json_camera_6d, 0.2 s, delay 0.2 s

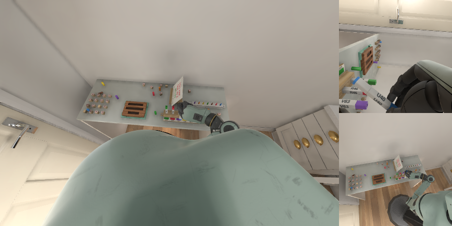R 86 -38 645, -20 -52 83, -96 -4 -26, 9, tips 20 42 149, 31 70 150, 8 69 150, -13 52 68. Base. Head -33 62. Camera 739, 0 -47 -88
{"arm": {"position": [0.086, -0.038, 0.645], "rotation": [-0.166, 0.856, 0.491, -0.965, -0.038, -0.260], "gripper": 0.009, "thumb": [0.020, 0.042, 0.149], "index": [0.031, 0.070, 0.150], "middle": [0.008, 0.069, 0.150], "ring": [-0.013, 0.052, 0.068]}, "base": [0.000, 0.000, 0.000], "head": [-0.576, 1.084]}

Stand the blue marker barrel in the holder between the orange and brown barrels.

{"arm": {"position": [0.177, -0.027, 0.652], "rotation": [-0.115, 0.649, 0.752, -0.992, -0.042, -0.116], "gripper": 0.000, "thumb": [0.022, 0.062, 0.143], "index": [0.029, 0.061, 0.147], "middle": [0.007, 0.058, 0.145], "ring": [-0.013, 0.052, 0.068]}, "base": [0.000, 0.000, 0.000], "head": [-0.575, 1.084]}
